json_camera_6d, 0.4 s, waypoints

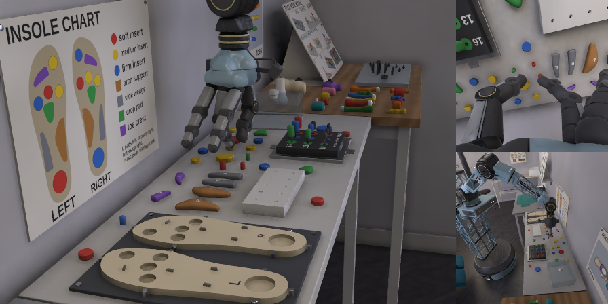R 16 -35 1157, 2 96 29, -54 26 -80, 22, tips 0 -23 176, 30 124 157, 0 22 179, -30 125 157. Base. Camera 1210, -3 -95 -32
{"arm": {"position": [0.016, -0.035, 1.157], "rotation": [0.839, 0.141, -0.526, -0.544, 0.257, -0.799], "gripper": 0.022, "thumb": [0.000, -0.023, 0.176], "index": [0.030, 0.124, 0.157], "middle": [0.000, 0.022, 0.179], "ring": [-0.030, 0.125, 0.157]}, "base": [0.000, 0.000, 0.000]}

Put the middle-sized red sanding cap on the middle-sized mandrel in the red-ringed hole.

{"arm": {"position": [-0.012, -0.011, 1.153], "rotation": [0.881, 0.121, -0.458, -0.473, 0.273, -0.837], "gripper": 0.022, "thumb": [0.000, -0.023, 0.176], "index": [0.030, 0.125, 0.157], "middle": [0.000, 0.022, 0.179], "ring": [-0.030, 0.125, 0.157]}, "base": [0.000, 0.000, 0.000]}
